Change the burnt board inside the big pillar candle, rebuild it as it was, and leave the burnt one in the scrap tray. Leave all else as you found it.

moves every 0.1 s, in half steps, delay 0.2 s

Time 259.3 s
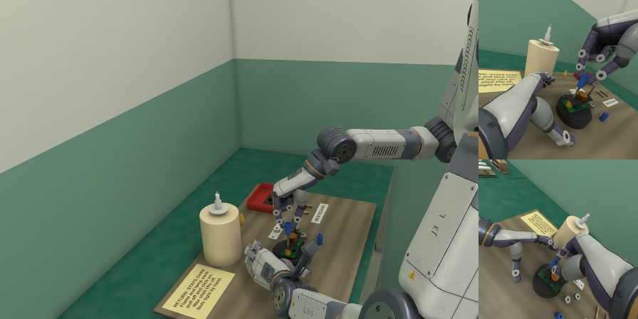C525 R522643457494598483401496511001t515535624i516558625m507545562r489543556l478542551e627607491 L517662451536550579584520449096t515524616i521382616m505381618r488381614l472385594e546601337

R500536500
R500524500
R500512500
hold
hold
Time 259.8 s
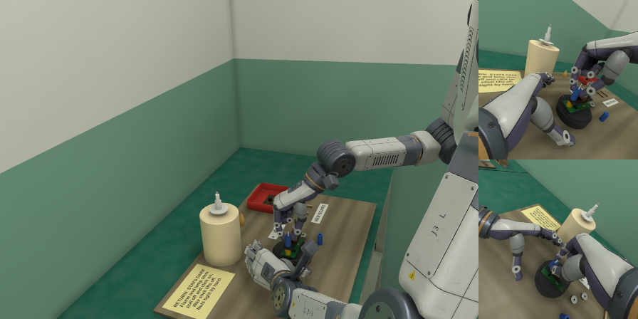C525 R522651457494598483401496511001t515535624i516558625m507545562r489543556l478542551e628608490 L517662451536550579584520449096t515524616i521382616m505381618r488381614l472385594e546601337

hold
Rt501505498i501495498
R500502500t500501500i500499500
Rt500498500i500502500
Rt500496500i499504500
Rt500491500i499509500m500500502r500499502l500499501
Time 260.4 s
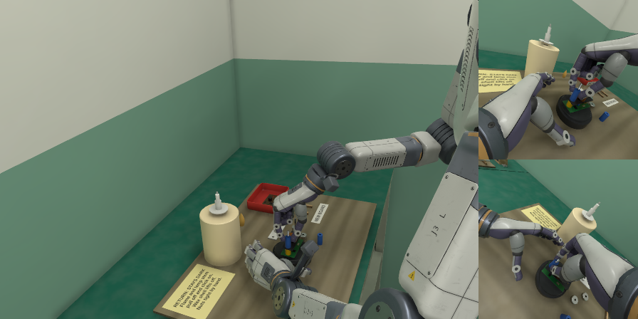C525 R522652457494598483401496511003t515534624i516559626m507545562r489543556l478542551e628608490 L517662451536550579584520449096t515524616i521382616m505381618r488381614l472385594e546601337

Ri499509500m500497504r501497503l501498505
Rt500495500i500506500m500499507r500499505l500499503
Ri500502500m500500504r500499503l501499506
Rm499500506r500501504l501499504
R500494500m499500505r500501504
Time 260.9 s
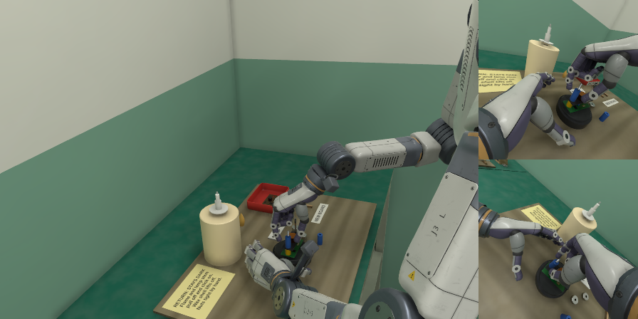C525 R522652457494598483401496511015t515525624i515569626m507543568r490541560l478540555e628608490 L517662451536550579584520449096t515524616i521382616m505381618r488381614l472385594e546601337

R500480500m500500505l500500502
R501462502r500500502l500500501
R500446500498500501500e494494516
R516442513r500499501
R540450536500500500500
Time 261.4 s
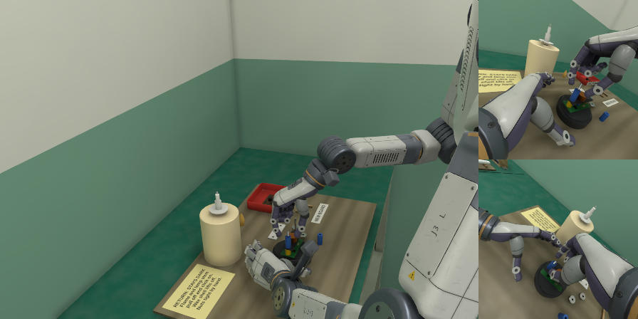C525 R522646457494598483401496511016t515525624i515569626m507543574r490542565l478539559e627607491 L517662451536550579584520449096t515524616i521382616m505381618r488381614l472385594e546601337

R566472557501500497500r500499501
R576498565499500496500
R575528563499500496500
R563554557499500496500
R547572543
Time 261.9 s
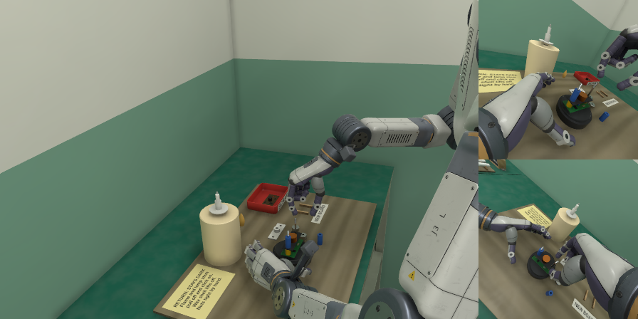C525 R536641470495598483401497511016t515525624i515569626m507543574r490541566l478539559e641601503 L517662451536550579584520449096t515524616i521382616m505381618r488381614l472385594e546601337

R533582529501500497500
R518576517501500497500
R510558508
R501534502
hold
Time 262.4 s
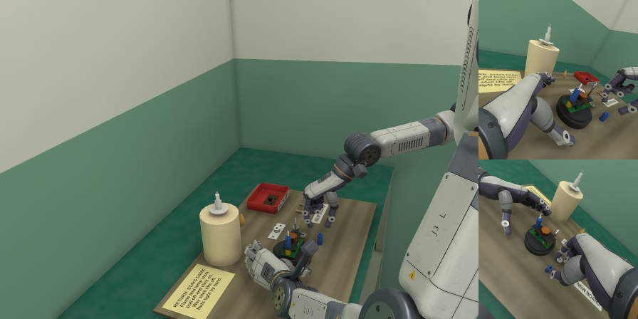C525 R544658476498598483401500511016t515525624i515569626m507543574r490541566l478539559e649598504 L517662451536550579584520449096t515524616i521382616m505381618r488381614l472385594e546601337

hold
hold
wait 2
R500514500t500504500i500494500
R501526502
R503530501t500504500i500494500
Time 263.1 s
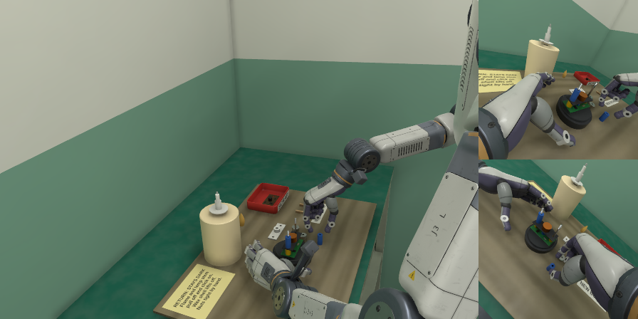C525 R544661476498598483401500511015t515526624i515568626m507543574r490541566l478539559e648599503 L517662451536550579584520449096t515524616i521382616m505381618r488381614l472385594e546601337

R502522499t500504500i501494500
R500514500i501494500
R500506500t500503500i501494500
Rt499504500i500494500
Rt499502500
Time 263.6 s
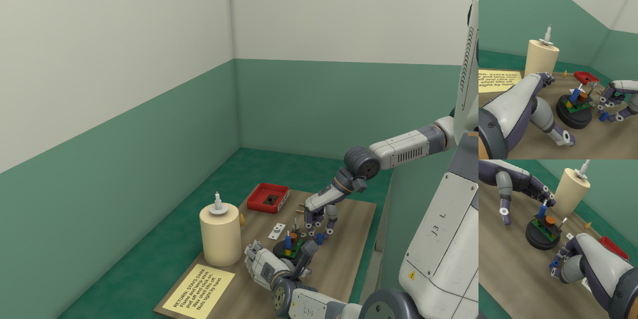C525 R544666476498598483401500511004t516531624i516558626m507543574r490541566l478539559e648600502 L517662451536550579584520449096t515524616i521382616m505381618r488381614l472385594e546601337

Rt500503499i500495498
Rt501508497i501491496m500500497r500500498l501500498
Rt502512496i502489495r500500497
R500492500m500500497l501500497
R500480500i502489496m500500497r500500497
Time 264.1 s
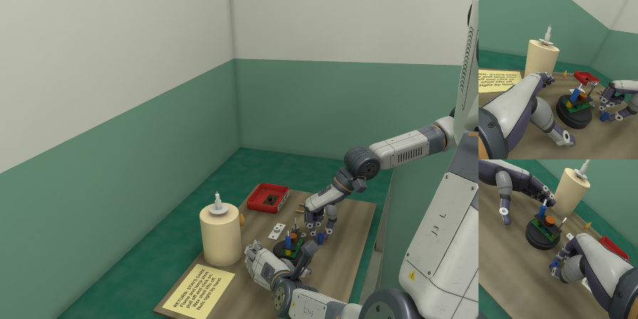C525 R544666476498598483401500511002t515532624i516555625m507543572r490541564l479539558e648600502 L517662451536550579584520449096t515524616i521382616m505381618r488381614l472385594e546601337

R498460501t501512497m500500497r500500497l501500498
R497444499m500500497l500500498
R491426497m500500497r500500497l500500498
R484418494
R472416490m500500497r500501497l500501498
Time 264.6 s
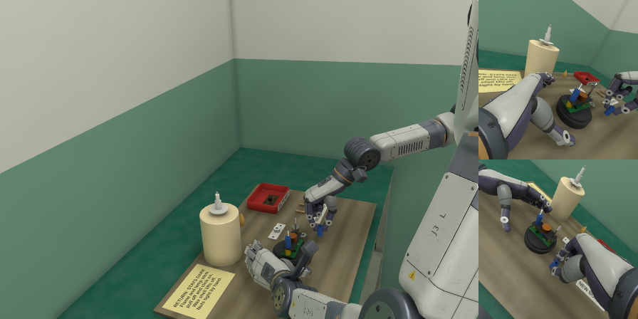C525 R544655476498598483401500511002t515533624i516556625m507544568r490540560l479539554e648598504 L517662451536550579584520449096t515524616i521382616m505381618r488381614l472385594e546601337

R457424485
R444440480m500500497r500501498l500501498
R435460478
R441480479
R457492485m500501499r499501499l500501499
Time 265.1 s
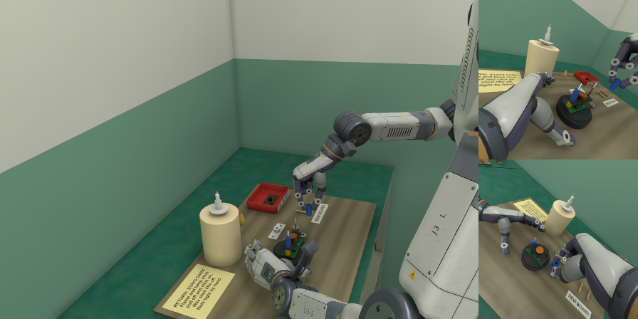C525 R533639473498598483401500511002t515533624i516556625m507544564r490541557l478541552e637601505 L517662451536550579584520449096t515524616i521382616m505381618r488381614l472385594e546601337

R475498490
hold
hold
hold
hold
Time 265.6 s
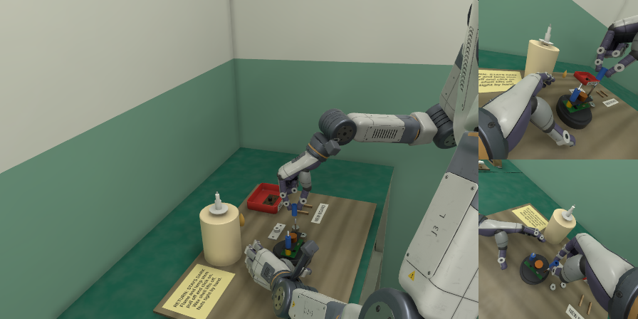C525 R527638470498598483401500511002t515533624i516556625m507545563r490542556l478542551e630602502 L517662451536550579584520449096t515524616i521382616m505381618r488381614l472385594e546601337

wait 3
R503506501
R504514499
R503516501
R502514499
R500514500
R500514500
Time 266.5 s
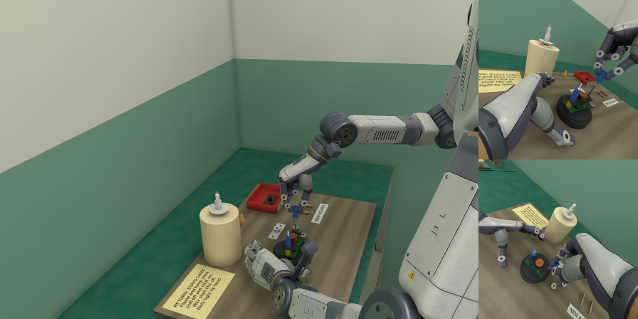C525 R527640470498598483401500511002t515533624i516556625m507545563r490542556l478542551e631602502 L517662451536550579584520449096t515524616i521382616m505381618r488381614l472385594e546601337

hold
R500502500
hold
hold
R500514500
R500528500
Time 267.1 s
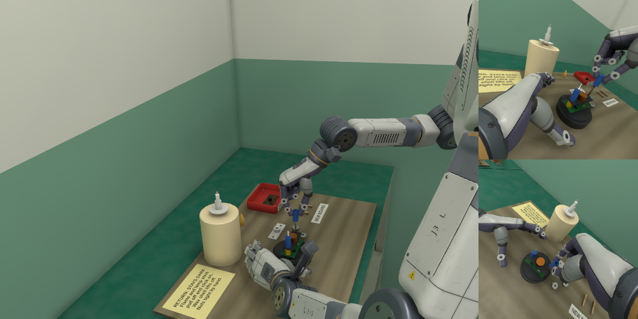C525 R527642470498598483401500511002t515533624i516556625m507545563r490542556l478542551e631603502 L517662451536550579584520449096t515524616i521382616m505381618r488381614l472385594e546601337

R500540500
R500542500
R500536500
R500526500
Rt502511496r500501499
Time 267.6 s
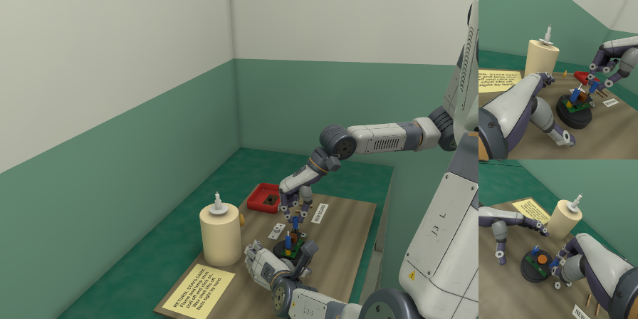C525 R527649470498598483401500511002t515533624i516556625m507545563r490542556l478542551e632604500 L517662451536550579584520449096t515524616i521382616m505381618r488381614l472385594e546601337

hold
R500500500
hold
hold
R500502500t501506499i501495499
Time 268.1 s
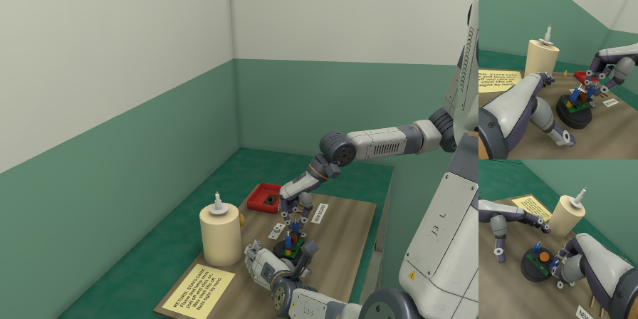C525 R527652470498598483401500511002t516533624i516556625m507545563r490543556l478542551e632604499 L517662451536550579584520449096t515524616i521382616m505381618r488381614l472385594e546601337

Rt500500501i500499500
Rt500498500i500502500
Rt500496499i499504499
Rt500491499i499512499m500500502r500499502l500499501
Rt500491500i499512499m500497504r500498506l501497503
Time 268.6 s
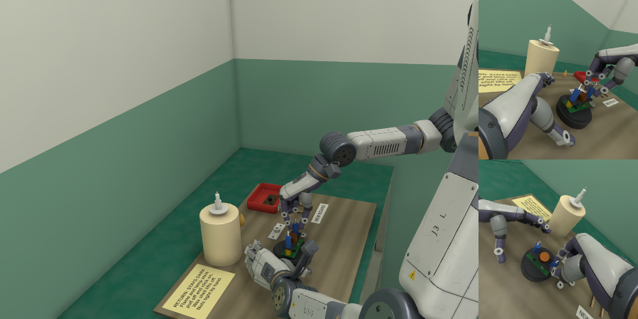C525 R527652470498598483401500511006t516531624i516558626m507545563r490543556l478542551e632604499 L517662451536550579584520449096t515524616i521382616m505381618r488381614l472385594e546601337

Rt499497501i499508500m500499507r500499504l501498505
Rm499500506r500497504
Ri500500501m499501506r500499505l500500502
R500494500t500499500i500501500m500500505l500501503
R500480500m500500502e499496510
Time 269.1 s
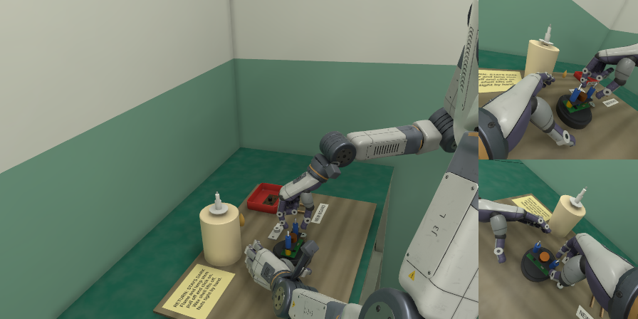C525 R527652470498598483401500511017t515525624i515570625m506543571r490539562l478539556e632604499 L517662451536550579584520449096t515524616i521382616m505381618r488381614l472385594e546601337

R500462500m500500502r500500502l500500503e497494514
R500446500r500500501e495492518
R488452522504506499500
R470478560511518498500l501500501
R456516586514526496500
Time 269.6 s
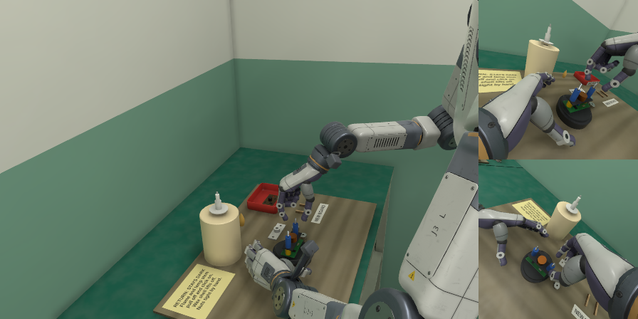C525 R527643472497599484401499512018t515523624i515570625m506543574r490540566l478539559e631602502 L517662451536550579584520449096t515524616i521382616m505381618r488381614l472385594e546601337

R452548591516530495500
R460572574516530495500
R474586548517530496500
R488582525515524497500
R497566509
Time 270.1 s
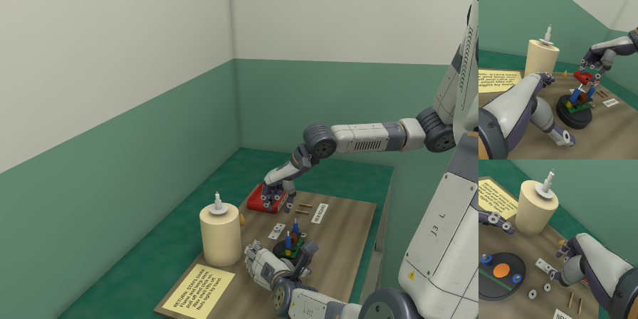C525 R517655491499600496407501536018t515523624i515570625m506543574r490540566l479539560e623605498 L517662451536550579584520449096t515524616i521382616m505381618r488381614l472385594e546601337

R499540503
R500520500
hold
hold
hold
